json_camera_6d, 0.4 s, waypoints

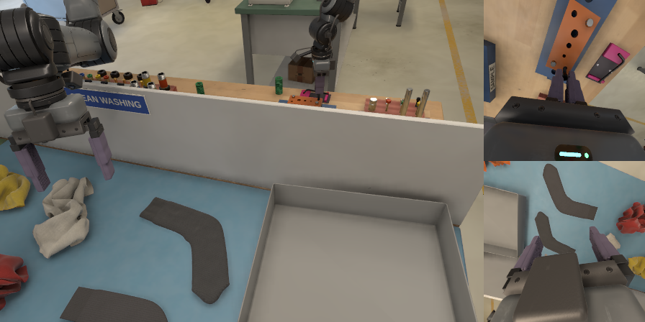R -267 23 525, 13 88 46, -98 18 -6, 94. L 276 -258 1172, 11 74 67, 8 -68 73, 11. Base. Camera 727, -9 -74 -66
{"right": {"position": [-0.267, 0.023, 0.525], "rotation": [0.133, 0.447, -0.884, -0.983, 0.176, -0.059], "gripper": 0.094}, "left": {"position": [0.276, -0.258, 1.172], "rotation": [-0.991, 0.021, 0.134, 0.084, -0.676, 0.732], "gripper": 0.011}, "base": [0.000, 0.000, 0.000]}

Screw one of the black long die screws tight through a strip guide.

{"right": {"position": [-0.267, 0.023, 0.525], "rotation": [0.133, 0.447, -0.884, -0.983, 0.176, -0.059], "gripper": 0.094}, "left": {"position": [0.276, -0.254, 1.176], "rotation": [-0.991, 0.021, 0.133, 0.084, -0.677, 0.731], "gripper": 0.000}, "base": [0.000, 0.000, 0.000]}
